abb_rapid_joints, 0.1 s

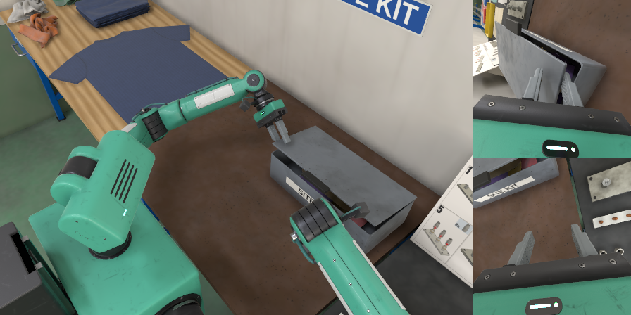R joints 131 61 -104 138 -84 78 -95, 442 -214 228, 42 11 -90, -10 -98 -17, 62. L joints 68 38 -51 80 115 -85 -137, 663 149 151, -12 -80 -59, -14 60 -78, 32. Torso joints 509. Base. Camera -7 -480 1012, 43 55 -71, 78 -63 -2
T_ROB_R: MoveAbsJ [130.7,60.8,-104.4,137.7,-83.8,77.6,-95.1], vmax, fine, tool0;
T_ROB_R: g_MoveTo 62.1;
T_ROB_L: MoveAbsJ [67.7,37.8,-50.8,79.5,115.2,-84.7,-137.1], vmax, fine, tool0;
T_ROB_L: g_MoveTo 31.5;
Set_torso [509.4];
Set_base [0.0,0.0,0.0];

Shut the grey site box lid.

T_ROB_L: MoveAbsJ [67.6,38.0,-51.1,80.4,114.0,-84.3,-138.0], vmax, fine, tool0;
T_ROB_L: g_MoveTo 32.1;
Set_base [-0.1,0.0,0.0];
